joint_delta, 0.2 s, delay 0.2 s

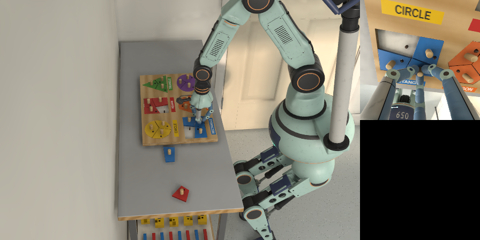R joints 8 20 129 3 21 100, 337 -52 787, 0 -1 -100, -35 -94 1, 8, tips 0 -11 147, 10 6 146, -11 6 147. Torso joints 198. Base. Camera 549 1224 1952, -7 -74 -67, -100 9 1

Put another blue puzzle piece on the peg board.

R500502500501497499506t500497500i504502500m497502500 B500500500
